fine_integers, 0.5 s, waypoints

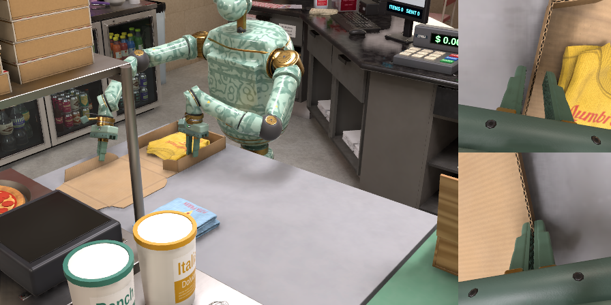R 721 -127 886, 43 24 -87, 8 -97 -23, 2. L 480 119 904, 14 2 -99, 8 -100 -1, 22. Base. Camera 1730 1556 1810, -64 -64 -43, -70 71 -1
72073,-12670,88556,-28206,-406,-6550,232,48047,11936,90391,-31178,-1213,-2162,2214,0,0,0

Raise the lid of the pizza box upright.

72092,-12616,88568,-28231,-440,-6629,313,47764,11939,88991,-31176,-1205,-2158,1814,4,-19,-2
